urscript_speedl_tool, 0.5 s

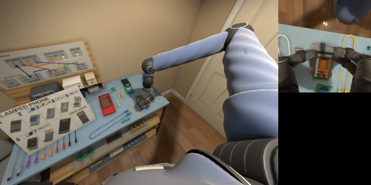R 56 639 490, -1 100 0, -82 -1 -57, 56, tips 0 -40 164, 15 39 166, -15 39 166. Base. Head -15 45. Camera 695, 0 71 70, 100 0 0

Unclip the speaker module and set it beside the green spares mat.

speedl(in_tool([0.000, 0.000, 0.000, 0.00, 0.00, 0.00]), a=5)
rq_move(173)
set_thumb([0.000, 0.008, 0.000])
set_index([0.000, -0.007, -0.001])
set_middle([0.000, -0.006, 0.000])
set_base([0.000, 0.000, 0.000])
set_head([0.00, 0.00])
